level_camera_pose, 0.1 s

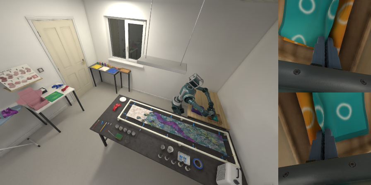R 1422 1386 982, 48 87 10, 84 -42 -35, 3. L 1460 1389 1069, 26 88 -40, -84 41 35, 3. Base. Camera 2221, 4 66 75, 100 -6 0
R855846496548587510584458465003 L865847517526588460416541535003 B500500500

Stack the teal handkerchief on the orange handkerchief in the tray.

R856846495547588510584459464000 L865847517525588460415540535005
